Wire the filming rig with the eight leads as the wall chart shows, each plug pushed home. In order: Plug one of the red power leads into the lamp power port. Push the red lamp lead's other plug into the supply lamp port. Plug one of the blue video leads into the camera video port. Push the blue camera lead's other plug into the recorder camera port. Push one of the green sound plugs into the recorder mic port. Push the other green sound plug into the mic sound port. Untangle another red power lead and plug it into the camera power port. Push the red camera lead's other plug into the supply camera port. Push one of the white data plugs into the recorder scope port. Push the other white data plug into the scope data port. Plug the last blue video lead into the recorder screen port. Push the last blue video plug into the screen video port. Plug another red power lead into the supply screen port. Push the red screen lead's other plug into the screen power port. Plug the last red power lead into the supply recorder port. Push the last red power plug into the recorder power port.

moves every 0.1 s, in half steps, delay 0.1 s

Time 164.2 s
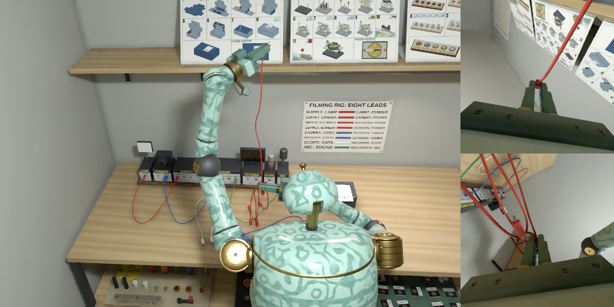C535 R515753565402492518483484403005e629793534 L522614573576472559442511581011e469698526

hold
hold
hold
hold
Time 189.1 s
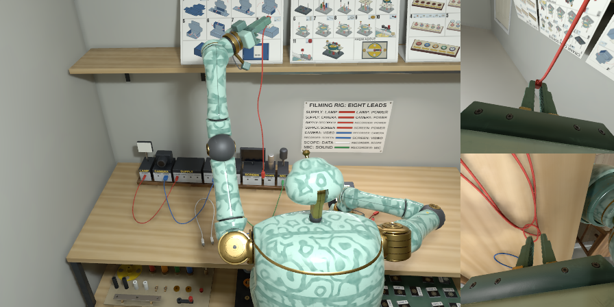C535 R584800538471596501499501400015e668756514 L522591573576471558442511581011e483674516

R511462499
R508474498
R504484500
R503492501
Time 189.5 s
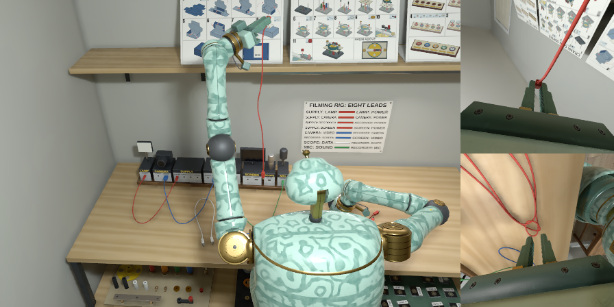C535 R586793538471596501499501400015e670751514 L522591573576471558442511581011e483674516

hold
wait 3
R499498498
L500504500e506504503
R499496498e501506506 L499514503498500501500e508514507
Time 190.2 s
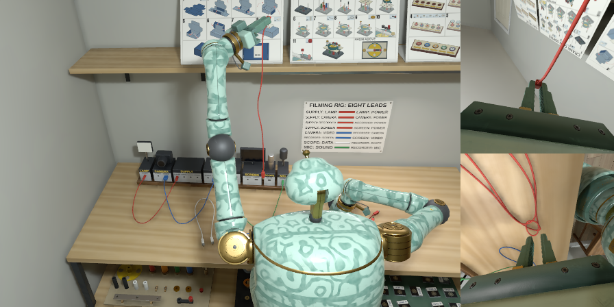C535 R586792538471596501499500400015e670750514 L522591573576471558442511581011e483674516

Re501510511 L500524504e507524512
R500498500e503512514 L500530504e501534515
Re503514519 L499536503e501542518
R500498500e503516519 L499536498e501544520
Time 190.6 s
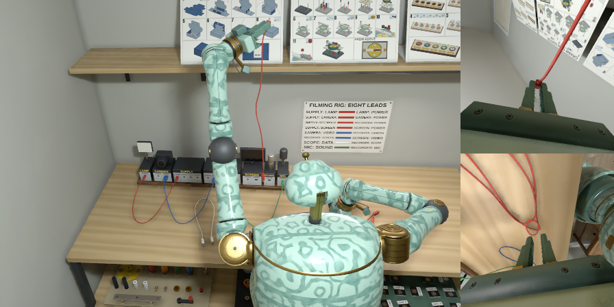C535 R586792538471596501499501400015e670752516 L522596574576472559442512581011e484679519

Re501516520 L501536497e501544520
Re501514520 L502536495e501542518
R500500500e501514520 L500532496e500538516
Re500512516 L500528496e500532513
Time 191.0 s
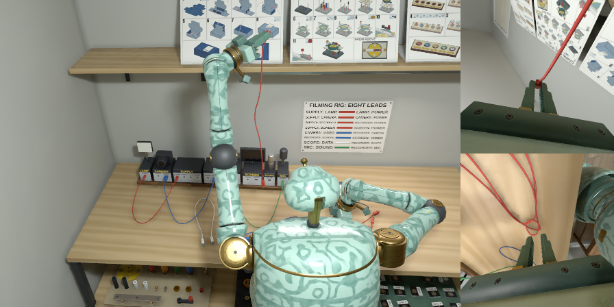C535 R586792538471596501499501400015e671755520 L522604574576472559442512581011e484689523

Re499510512 L501518493e499524512
R499502498e499508507 L502510490e499516507
R499500498 L500502491e498506501
L499500494
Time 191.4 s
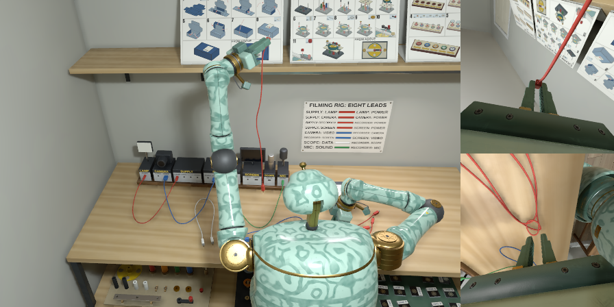C535 R586792538471596501499501400015e671757523 L522608574576472559442512581011e484694526

hold
hold
hold
hold
